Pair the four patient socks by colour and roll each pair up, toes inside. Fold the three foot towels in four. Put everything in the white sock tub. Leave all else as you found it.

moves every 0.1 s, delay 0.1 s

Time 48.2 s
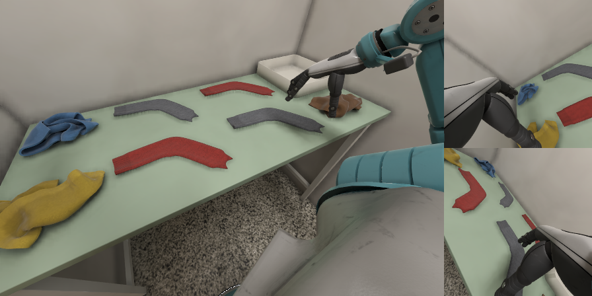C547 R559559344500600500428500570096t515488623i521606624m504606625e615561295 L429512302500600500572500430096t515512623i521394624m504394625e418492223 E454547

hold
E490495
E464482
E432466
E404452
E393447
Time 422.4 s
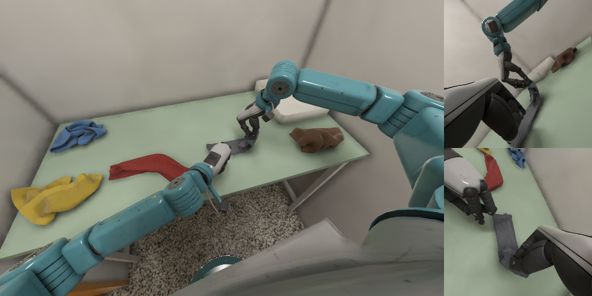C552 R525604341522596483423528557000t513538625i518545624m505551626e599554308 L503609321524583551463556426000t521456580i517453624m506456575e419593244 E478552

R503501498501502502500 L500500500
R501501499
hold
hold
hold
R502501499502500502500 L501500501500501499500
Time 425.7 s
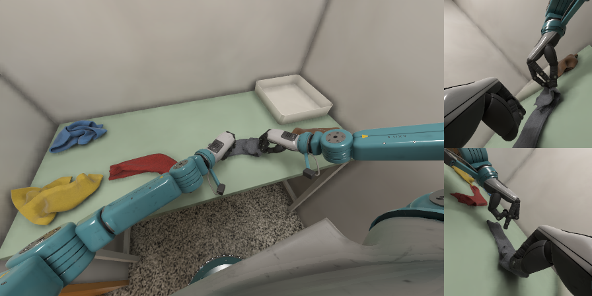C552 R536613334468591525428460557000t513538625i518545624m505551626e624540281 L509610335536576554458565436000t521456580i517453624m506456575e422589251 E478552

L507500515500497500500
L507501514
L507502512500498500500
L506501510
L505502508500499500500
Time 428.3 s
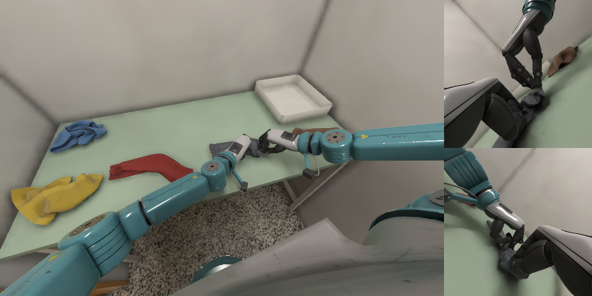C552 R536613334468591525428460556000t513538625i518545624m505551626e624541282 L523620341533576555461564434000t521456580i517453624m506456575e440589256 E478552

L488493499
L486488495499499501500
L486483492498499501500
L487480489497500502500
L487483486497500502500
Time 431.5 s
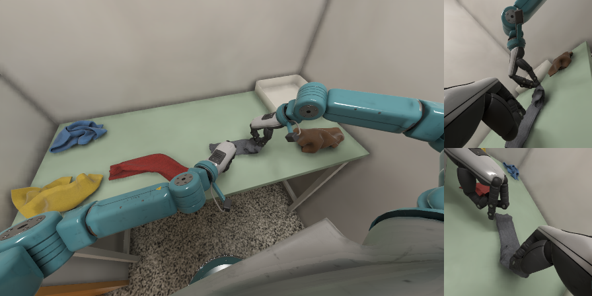C552 R532608337509599494419511557000t513538625i518545624m505551626e613551296 L507608321526583550461556427000t521456580i517453624m506456575e416583254 E478552

R493498504492497488500
R493498504492497489500e475504521
R493498503493496489500
R494499503494496490500
R495500502496498493500
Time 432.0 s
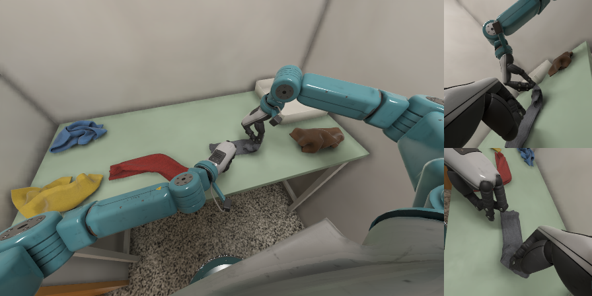C552 R529606338530594481421535549000t513538625i518545624m505551626e600555307 L507608321526583550461556427000t521456580i517453624m506456575e416583254 E478552

R497499502497499496500
hold
R499500500500500499500
hold
R500500500
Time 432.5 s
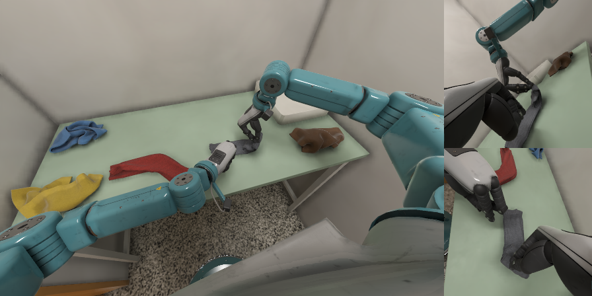C552 R528606339537590478422544546000t513538625i518545624m505551626e594556310 L507608321526583550461556427000t521456580i517453624m506456575e416583254 E478552

hold
R499500501499499499500
R497500502498498497500
R494499503497496495500 L499501499500499500500
R491499503496494493500 L499501499500498500500
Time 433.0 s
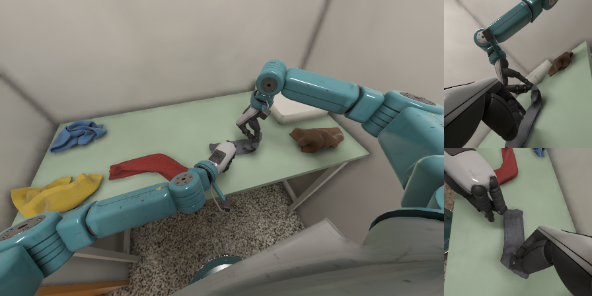C552 R527606339541588477423547543000t513538625i518545624m505551626e593556311 L507608321526583550461556427000t521456580i517453624m506456575e416583254 E478552

R488498504496492491500 L499501499499498500500
R487499504496490490500 L499500499499498500500
R487500504496490490500 L498501499500498500500
R487501503497490491500 L498501498500497500500
R486501502498489491500 L498501498500497500500
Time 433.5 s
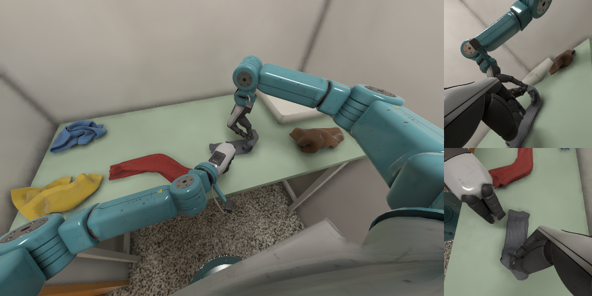C552 R522605341558579478426562527000t513538625i518545624m505551626e579556317 L506609321524583550463556425000t521456580i517453624m506456575e417584253 E478552

R485502501498488491500 L499500498500498500500
R485503500498487491500 L498501499500498500500
R485504499499487492500 L498501499500498500500
R486505498499487495500 L498501499499498500500
R486506497498487499500 L499500499499498500500
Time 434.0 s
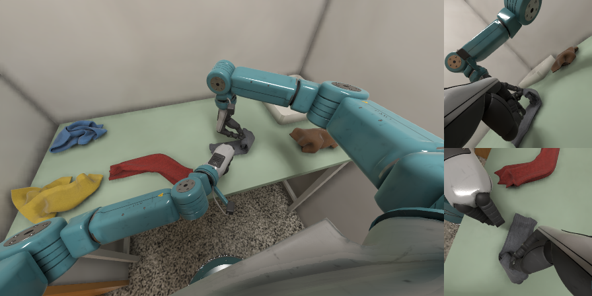C552 R515606342573568491433573509000t513538625i518545624m505551626e563556321 L505609320522583551467555424000t521456580i517453624m506456575e417586252 E478552

R487508497499486503500 L499500499500497500500
R487510496500486505500 L499501499500497500500
R490510496500487507500 L498502498
R493509497500489509500 L498501499500498500500
R495508498500491510500 L498501499500497500500
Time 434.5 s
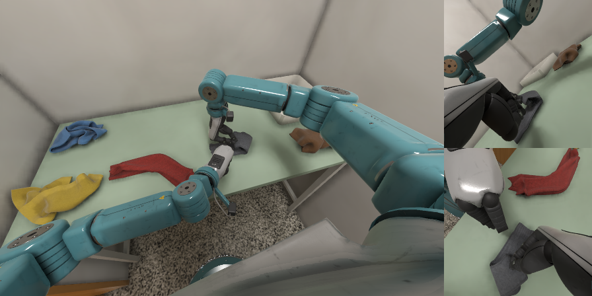C552 R508611341568573508427568491000t513538625i518545624m505551626e559558320 L505610319520584551470555422000t521456580i517453624m506456575e418587251 E478552

R497507498499493511500 L499501499
R499506499498494512500 L499501499500498500500
R500505500497496512500 L498501499499498500500
R501504500497497510500
R501502500498498508500 L499500499500499501500e500498502
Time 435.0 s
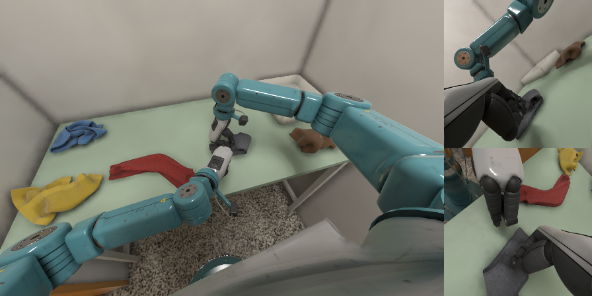C552 R506615340551585512417552481000t513538625i518545624m505551626e567561318 L504610319518584551473554420000t521456580i517453624m506456575e419588250 E478552

R501501500499499505500
hold
hold
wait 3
R499500500500500501500t504523491i501490495m500492495
R499500500499500502500t504513495i502498499m500499498
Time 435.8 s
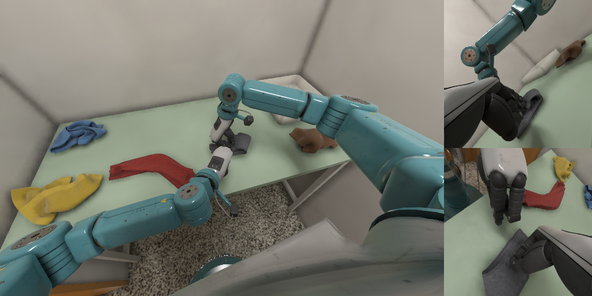C552 R506615340545588511414547479000t513538625i518545624m505551626e571562317 L504610319517584551473554420000t521456580i517453624m506456575e419588251 E478552

R499501499499500504500t503497498i501516503m500511499
R499501500499500506500t502487499i501522502m500514499e509499498
R499500500498500508500t502484500i500519501m500516500
R499500500498501508500t500489501m500509500
R499501499498501507500m500503500
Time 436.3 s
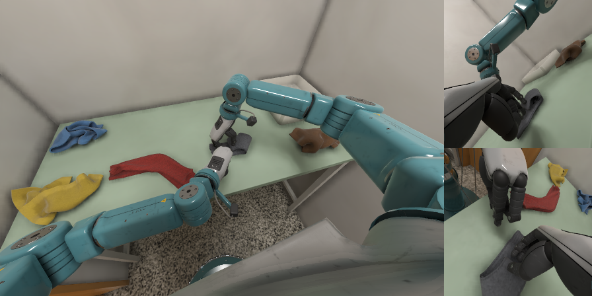C552 R505615340538592510410539478019t515529624i522563626m504565625e574562317 L504610319517584552473554420000t521456580i517453624m506456575e419588251 E478552

R499501500498500507500
R499500500499500505500
R499500500499500504500t500501500
hold
hold
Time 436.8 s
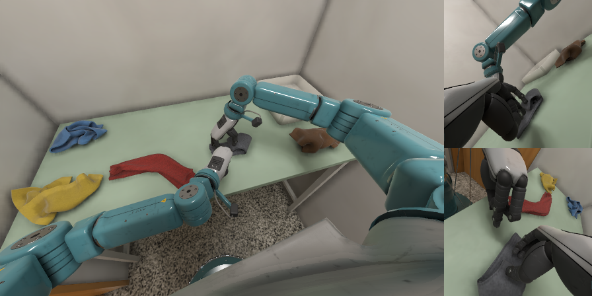C552 R504616340528596507407528478027t515525624i521567626m504568625e577564315 L503610319517584551473554420000t521456580i517453624m506456575e419588251 E478552

hold
R500496500500500502500
R501491500499501504500
R502486500499502507500
R503484501498503509500
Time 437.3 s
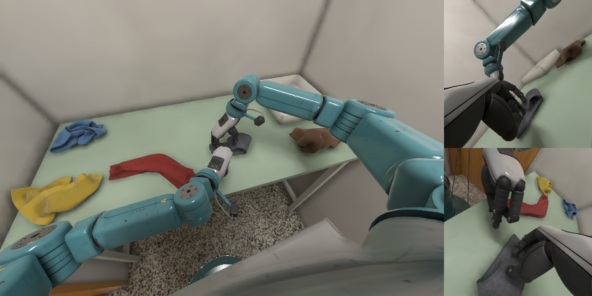C552 R505613340523597505405524478027t515526624i521567626m504568625e579563315 L504610319517584551473554420000t521456580i517453624m506456575e419588251 E478552

R506487501498505510500
R509490502498507512500
R513493503498508512500
R515494503499509512500
R516496503499510512500
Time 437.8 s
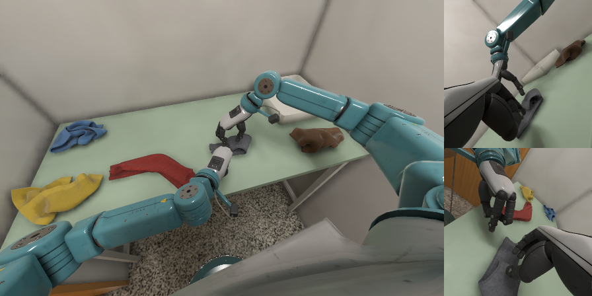C552 R508608340504600501401504489027t515526624i521568626m504568625e590563310 L504610319517584551473554420000t521456580i517453624m506456575e419588251 E478552

R518498503499510512500
R519500504500510511500
R519503504500511510500
R519506504500511509500
R518509503501510508500
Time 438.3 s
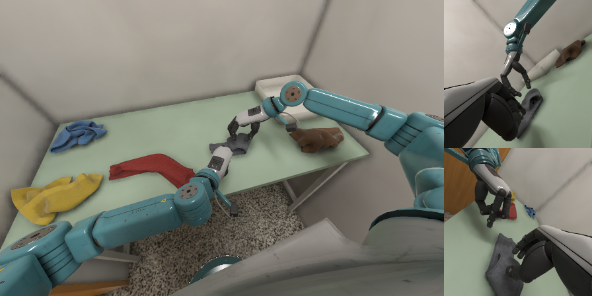C552 R517608342484599501402484508027t515526624i521568626m504568625e604561301 L503610319517584551473554420000t521456580i517453624m506456575e419588251 E478552

R514508502501507506500
R510507502501505503500
hold
R502501500500501500500
R500500500
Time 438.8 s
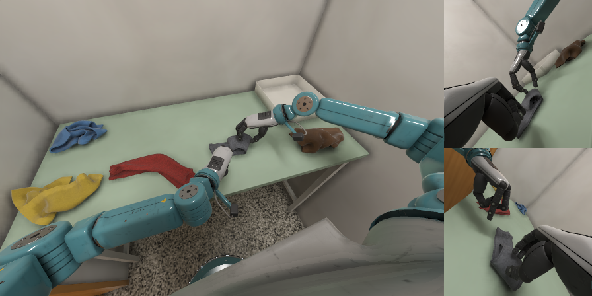C552 R522611344477597504404476517027t515526624i521568626m504568625e611560295 L503610319517584551473554420000t521456580i517453624m506456575e419588251 E478552

hold
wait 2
R500504500t500498500i500502500m500501500
R500508501500500501500
R501513502m500501500
R501516503
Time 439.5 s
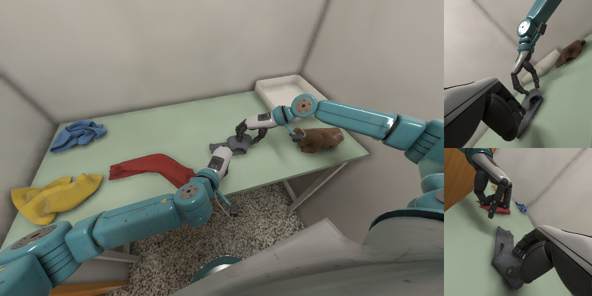C552 R522613344476597504405476517029t515524624i521569626m504569625e611560294 L504610319517584551473554420000t521456580i517453624m506456575e419588251 E478552

R500515502
R500510502
R500505501
hold
hold
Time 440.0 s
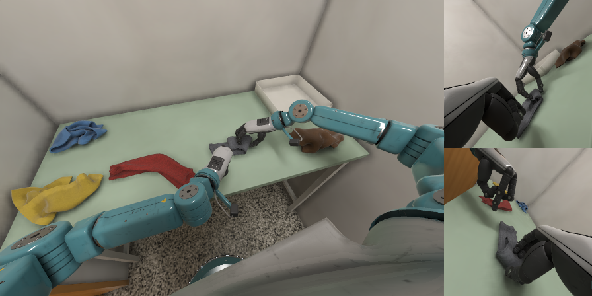C552 R522618345476597504405475517030t515524624i521569626m504569625e609563294 L504610319517584551473554420000t521456580i517453624m506456575e419588251 E478552

hold
Ri500500499
R500501500m500501500
hold
R500502500
hold
Rm500500501
Ri499499501
R499501500
hold
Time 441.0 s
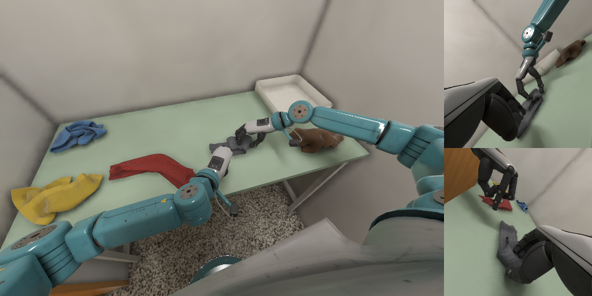C552 R522619345476597504405475517030t515524624i521570625m504570626e609564294 L504610319517584551473554420000t521456580i517453624m506456575e419588251 E478552

R500502500
hold
hold
Ri501500500
Ri501500499m500500499
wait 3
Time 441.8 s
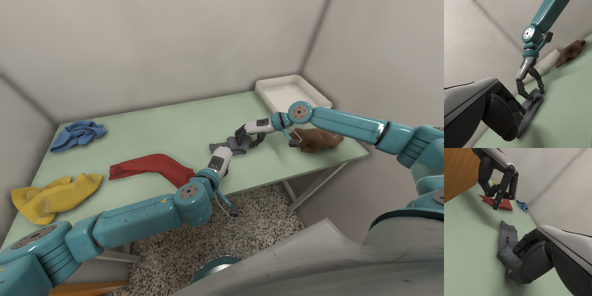C552 R522619345476597504405475517030t515524624i521569625m504569625e609564294 L504610319517584551473554420000t521456580i517453624m506456575e419588251 E478552

Rt500503500i500498500m500498500
R499501501t500505500i500497501m500496501
R498501501t500505500i500496501
R498501500t500505500i500495500m500495500
R498501500t500504500i500493500m500494500
Rt500504500i500493500
R499501501t500505500i500493500m500494500
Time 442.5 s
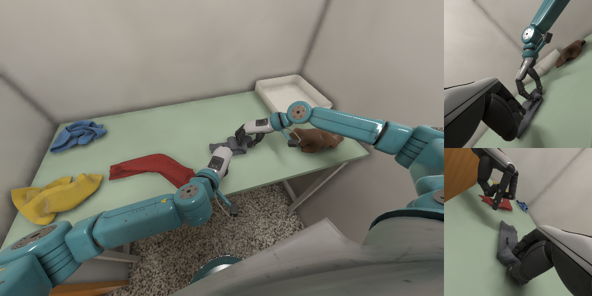C552 R521619345476597505405475517018t515530625i521564626m504564626e608564295 L504610319517584552473554420000t521456580i517453624m506456575e419588251 E478552

R499501500t500505499i500492499m500494499
R498502500t500506499i500492499m500494499
R499502500t500506500i500492499m500494500
Rt501503500i499492499m500494500
Rt501501499i499497499m500494499
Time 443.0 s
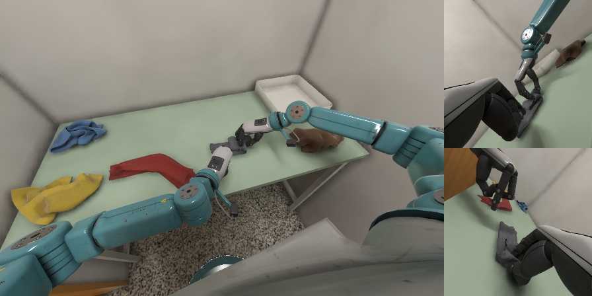C552 R520619345476597505405475517009t514533625i522557627m504558626e608565295 L504610319517584552473554420000t521456580i517453624m506456575e419588251 E478552

Rt502512497i499491497m500495498
R501502500t502520494i499486495m500494497
Rt503526491i498483493m501492496
Ri498483493
hold
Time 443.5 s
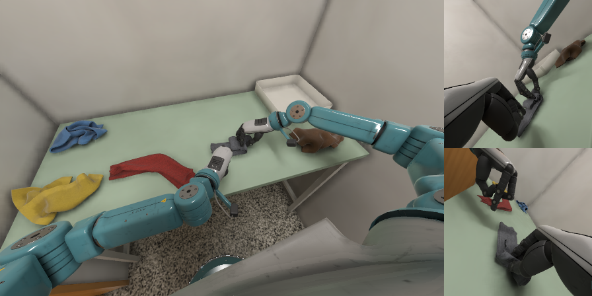C552 R520619345476597505405475517005t514534625i521554626m504556626e608565295 L504610319517584552473554420000t521456580i517453624m506456575e419588251 E478552

Rm500492496
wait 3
R500501500
R500499499499499498500
R499497499499499495500 L499500500500499500500
R498494499499498492500 L498500499
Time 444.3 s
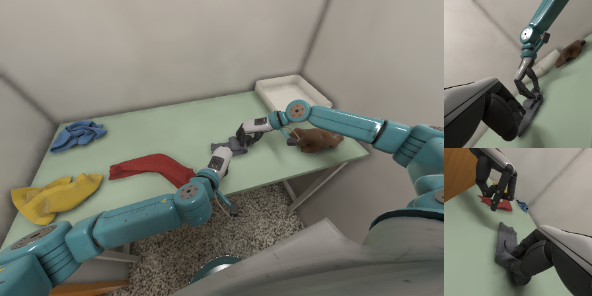C552 R521618345477597504404477517005t514534625i522553626m504555626e608564295 L503610319517584552473554420000t521456580i517453624m506456575e419588251 E478552

R497490499498497490500 L498500498500498500500
R495488499498496489500 L498500499500498500500
R494488499498495488500 L498500499500498499500
R493489498498495487500 L497500499500498499500
R493489498499494487500 L497500498500498500500
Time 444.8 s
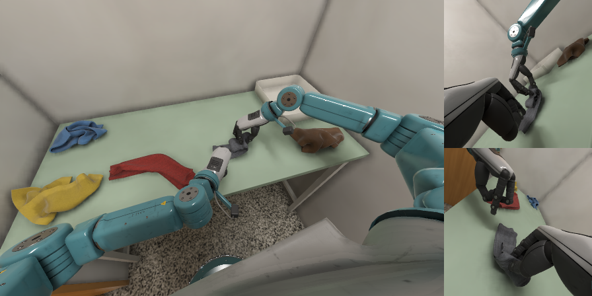C552 R519613344496600500401496511005t514534625i522553626m504555626e603563301 L502610318516584552476555420000t521456580i517453624m506456575e419589250 E478552

R491490498499493487500 L497500498500498500500
R490491498499493488500 L498500499500498500500
R489492498499493488500 L497500499500498500500
R489492497500493488500 L497500498500498500500
R489494497501493488500 L497500498500498500500
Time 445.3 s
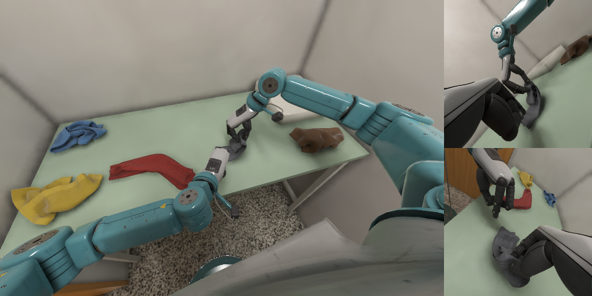C552 R515608343519598500402519499005t514534625i522553626m504555625e592562309 L501610317514584553479555419000t521456580i517453624m506456575e419590249 E478552

R488495496501493488500 L498500499500498500500
R489496496501492488500 L498500499500497500500
R489497496501492488500 L497500498
R489498496502492488500 L497499498500498500500
R489498496502492489500 L497500499500498500500
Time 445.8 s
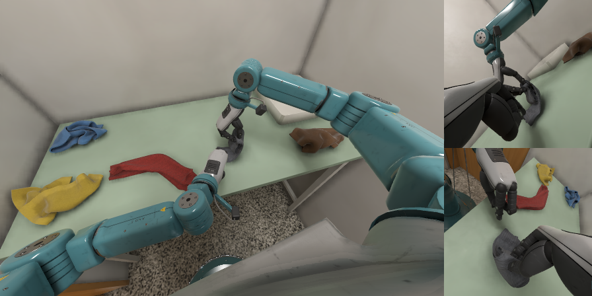C552 R510606341540592506409540486004t514534625i522553626m504555625e579560316 L499610316512584553483555418000t521456580i517453624m506456575e419591248 E478552

R490499496502493489500 L498500499500498500500
R491499496502494490500 L498500499
R492500496501495493500 L498500499500499500500
R495500497501496495500
R498500499 L500500499500499500500
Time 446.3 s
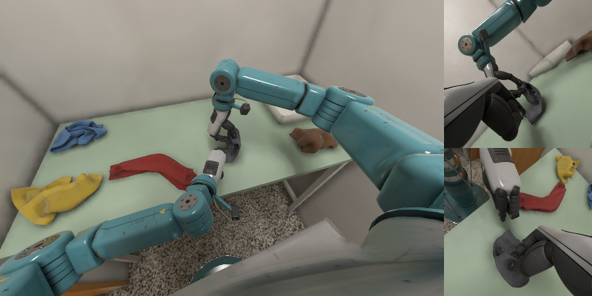C552 R506605339553584514419555478004t514534625i522553626m504555625e567558319 L498610316511584554485555418000t521456580i517453624m506456575e419591247 E478552

R499500500
hold
hold
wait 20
R497501499500499498500
R494502497501497495500
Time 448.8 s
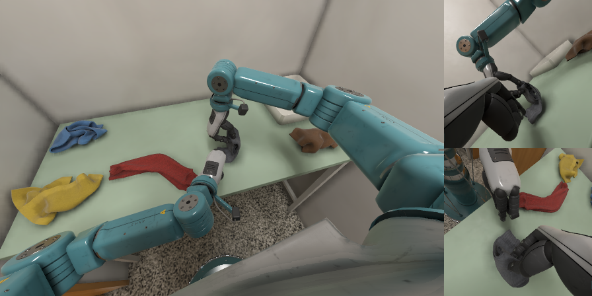C552 R506605339554583515420556478004t514534625i522553626m504554625e565558320 L498610316510584554486555417000t521456580i517453624m506456575e420592247 E478552

R491503496503496492500
R489504495503495491500
R488506494503495491500
R487508494502494493500
R488510495501495497500
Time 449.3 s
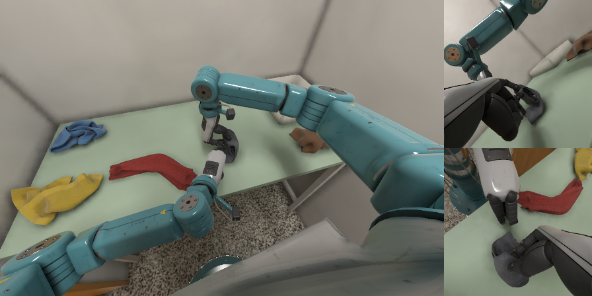C552 R502607337563574522430567475004t514534625i521553626m504554625e556558320 L498610316510584554486555417000t521456580i517453624m506456575e420592247 E478552

R489511495500495501500
R491511496498496504500
R493511497497496506500
R497510498497498508500
R499507500497500509500
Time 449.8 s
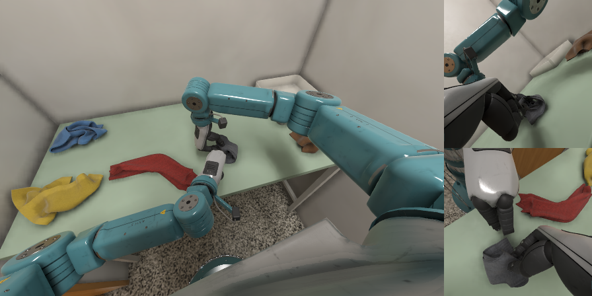C552 R496612335560576527431565468004t515534625i521553626m504554625e552561319 L498610316510584554486555417000t521456580i517453624m506456575e420592247 E478552

R501504501496500510500e516502499
R501502501495500511500
R501501500495500509500
R501501500497500507500
hold
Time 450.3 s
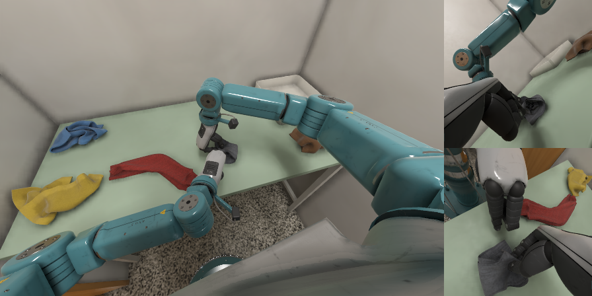C552 R496615335545587520421550464004t515535625i522553626m504554625e560563319 L498610316510584554486555417000t521456580i517453624m506456575e419592247 E478552

R501500500499500501500
hold
hold
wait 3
R500500499500499500500
R500499497500497501500
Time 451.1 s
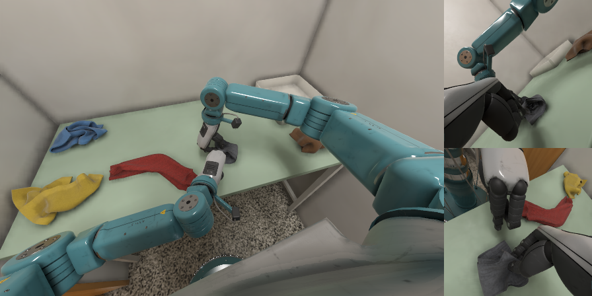C552 R496615335543588519420547463004t515535625i522553626m504555625e561563318 L498610316510584554486555417000t521456580i517453624m506456575e419592247 E478552

R501498495499496502500
R501498494498496504500
R502500494497496505500
R503502494497496506500
R503503496497497506500
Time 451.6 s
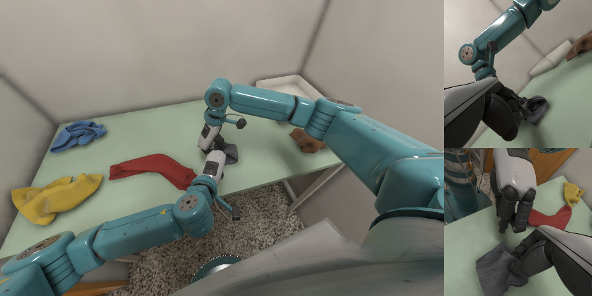C552 R496615332536591519420541456004t515535625i522553626m504555625e564564318 L498610316510584554486555417000t521456580i517453624m506456575e420592247 E478552

R502503497497499505500
R501502498498500503500
hold
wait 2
R499501500
R499500500499500501500t502515494i499493496m500499498
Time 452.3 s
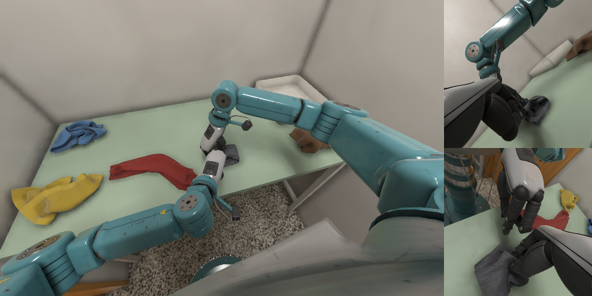C552 R497616331530594517418534454004t515535625i522553626m504555625e568566317 L498610316510584554486555417000t521456580i517453624m506456575e420592247 E478552

R498500500499500502500t501499499i500508500m500509500
R498500499499500502500t500488500i500517500m500515500
R498500498499500502500t500486500i499516499m500514500
R498500499499500503500t500486500i499512499
R498500499499500503500t500494500i500504499m500503500
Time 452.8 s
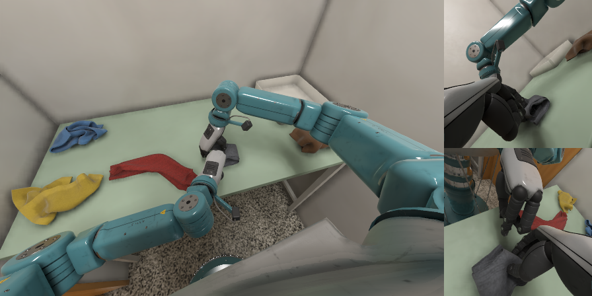C552 R495616331528595515417532453026t515527624i521568626m504568625e568566316 L498610316510584554486555417000t521456580i517453624m506456575e419592247 E478552

R498500499499500502500t500499500
R498500499499500501500i500499500
R498500500499500501500
R499500500t500501500
hold
